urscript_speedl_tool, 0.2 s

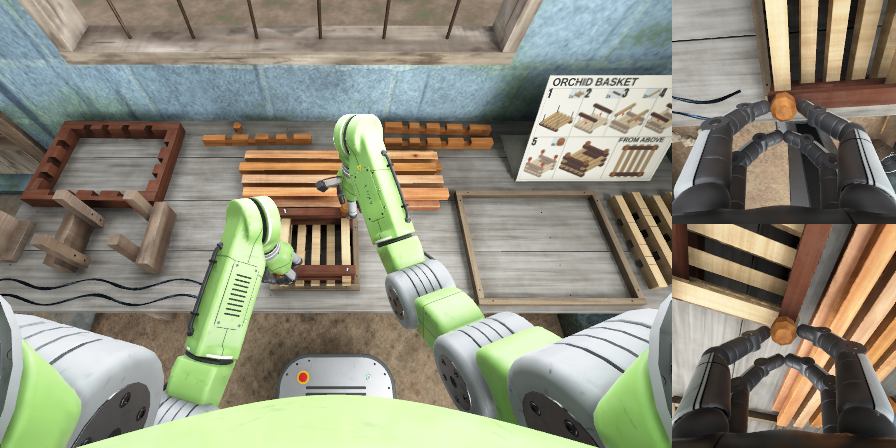R 42 700 425, 0 100 0, -34 0 94, 28, tips 17 -22 147, 18 22 147, -18 7 143, -18 -7 143. L -134 700 241, 0 100 0, 100 0 -9, 27, tips 20 21 146, 18 -23 147, -18 -8 142, -18 7 142. Base. Head 0 62. Camera 1610, 0 88 47, 100 0 0

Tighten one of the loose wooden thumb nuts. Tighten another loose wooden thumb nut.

speedl(in_tool([-0.001, 0.000, -0.011, 0.00, 0.00, 0.00]), a=5) # right
rq_move(188) # right
set_thumb([-0.001, -0.024, 0.002]) # right
set_index([0.000, 0.022, 0.002]) # right
set_middle([0.000, 0.029, 0.005]) # right
set_ring([0.000, -0.029, 0.005]) # right
speedl(in_tool([0.001, -0.001, -0.012, 0.00, 0.00, 0.00]), a=5) # left
rq_move(189) # left
set_thumb([-0.002, 0.024, 0.000]) # left
set_index([0.000, -0.020, 0.000]) # left
set_middle([0.000, -0.029, 0.006]) # left
set_ring([0.000, 0.030, 0.006]) # left
set_base([0.000, 0.000, 0.00])
set_head([0.00, 0.00])
